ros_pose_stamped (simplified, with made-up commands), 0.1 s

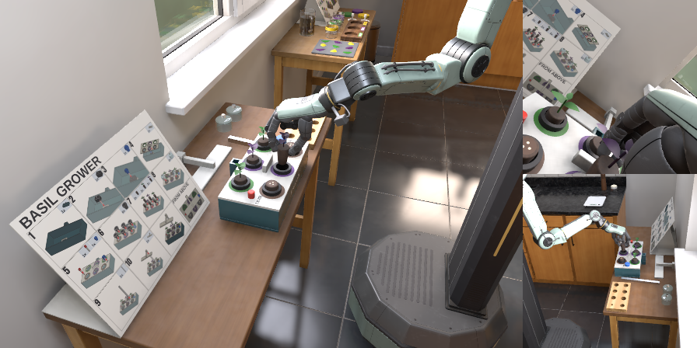R 521 327 154, 21 0 -98, 98 1 21, 25, tips 19 34 149, 31 78 150, 8 78 150, -14 51 67. Base. Camera 281 1179 730, 27 -75 -60, -94 -33 -1
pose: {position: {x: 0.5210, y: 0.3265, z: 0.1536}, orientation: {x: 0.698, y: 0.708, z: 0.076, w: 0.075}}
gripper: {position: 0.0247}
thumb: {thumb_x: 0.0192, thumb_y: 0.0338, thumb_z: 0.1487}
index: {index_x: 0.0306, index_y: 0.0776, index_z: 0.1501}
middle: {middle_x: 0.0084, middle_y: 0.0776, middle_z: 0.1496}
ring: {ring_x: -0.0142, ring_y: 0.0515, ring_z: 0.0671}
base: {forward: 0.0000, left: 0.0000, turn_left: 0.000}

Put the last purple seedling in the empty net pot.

pose: {position: {x: 0.5223, y: 0.3261, z: 0.1419}, orientation: {x: 0.692, y: 0.716, z: 0.071, w: 0.057}}
gripper: {position: 0.0097}
thumb: {thumb_x: 0.0206, thumb_y: 0.0433, thumb_z: 0.1460}
index: {index_x: 0.0301, index_y: 0.0730, index_z: 0.1489}
middle: {middle_x: 0.0083, middle_y: 0.0741, middle_z: 0.1487}
ring: {ring_x: -0.0143, ring_y: 0.0515, ring_z: 0.0670}
base: {forward: 0.0001, left: 0.0000, turn_left: 0.000}
